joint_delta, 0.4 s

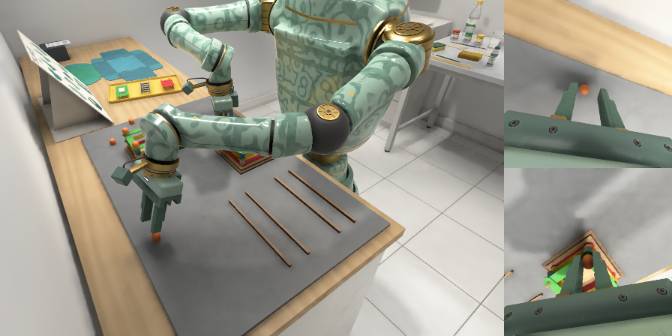R joints 100 23 -94 114 -125 104 82, 403 -50 87, 0 0 -100, -39 -92 0, 17. L joints 86 15 -75 58 84 -94 -102, 697 137 68, 37 4 -93, 13 -99 1, 33. Torso joints 281. Base. Camera 760 611 550, -44 -64 -63, -82 58 -2

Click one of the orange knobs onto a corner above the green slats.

R491499494498492493504491 L500499500498500501498500 B500500500
